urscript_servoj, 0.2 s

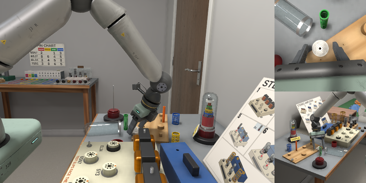R joints -16 44 0 97 27 59 38, 487 214 829, -36 30 -88, 64 77 0, 64. Torso joints 483. Camera 458 -465 1125, 5 98 -21, 100 -4 2
servoj([-0.2712, 0.7639, 0.0008, 1.6910, 0.4647, 1.0311, 0.6552])
rq_move(106)
set_torso([0.483])

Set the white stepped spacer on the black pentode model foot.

rq_move(164)
